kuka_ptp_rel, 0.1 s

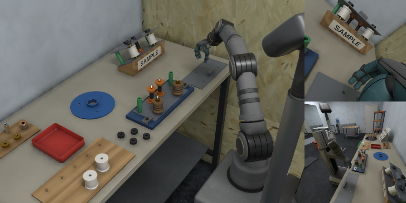R joints 44 36 -10 63 30 52 -42, 481 -403 144, 0 1 -100, 94 -35 0, 31, tips 13 17 105, 20 61 105, 5 61 105. Torso joints 480. Base. Camera -188 903 1012, 47 -64 -61, -82 -58 -2

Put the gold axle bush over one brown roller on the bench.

PTP_REL {A1 0.01, A2 0.10, A3 0.00, A4 -0.12, A5 0.00, A6 0.04, A7 0.02}
GRIP(30.6)
SET_base({forward 5.5, left 23.7, turn_left -0.09})
